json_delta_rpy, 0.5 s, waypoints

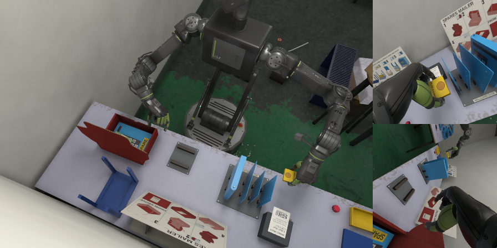R 565 -115 248, 55 14 -82, -16 99 6, 41, tips 15 8 125, 15 86 126, 6 43 75, -10 40 66, -21 39 59. L 488 496 233, 8 -17 -98, -99 -16 -5, 35, tips 15 -9 125, 15 -73 125, 7 -44 63, -10 -42 57, -22 -41 51. Base. Camera 961 244 1280, -40 -22 -89, -49 87 1

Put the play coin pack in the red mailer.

{"right": {"position": {"x": 13.1, "y": -1.1, "z": 12.3}, "rotation": {"roll": -6.1, "pitch": -6.8, "yaw": 17.8}, "index": {"index_x": -0.7, "index_y": 0.1, "index_z": 0.0}, "middle": {"middle_x": 0.0, "middle_y": 0.0, "middle_z": -0.5}, "ring": {"ring_x": 0.0, "ring_y": 0.1, "ring_z": -0.2}, "little": {"little_x": 0.3, "little_y": 0.0, "little_z": 0.0}}, "left": {"position": {"x": 3.0, "y": -84.2, "z": 75.8}, "rotation": {"roll": -12.6, "pitch": 3.9, "yaw": -9.4}, "grip": 0.21, "thumb": {"thumb_x": 1.1, "thumb_y": -16.1, "thumb_z": -1.1}, "index": {"index_x": 1.6, "index_y": 15.3, "index_z": -3.0}, "middle": {"middle_x": 0.0, "middle_y": -0.1, "middle_z": -0.1}, "ring": {"ring_x": -0.5, "ring_y": -0.6, "ring_z": -0.6}, "little": {"little_x": 0.2, "little_y": -0.5, "little_z": -0.5}}, "base": {"forward": 0.0, "left": 0.1, "turn_left": 0.0}}
